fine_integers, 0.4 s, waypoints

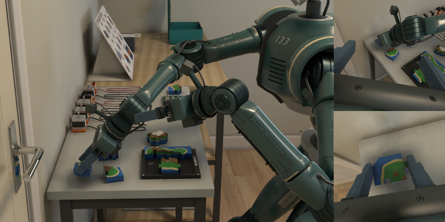R 648 92 46, 67 -2 -74, -2 -100 1, 57. L 448 237 246, 70 -60 -40, -68 -73 -10, 110. Base. Camera 477 1352 673, -4 -93 -35, -100 4 0
64789,9237,4640,29191,-208,11217,5735,44797,23680,24551,21857,-9439,14964,11000,0,0,0

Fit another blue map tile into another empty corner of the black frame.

48893,6884,7524,29266,102,11215,4830,44773,23664,24584,21861,-9440,14966,11000,-3,-2,0
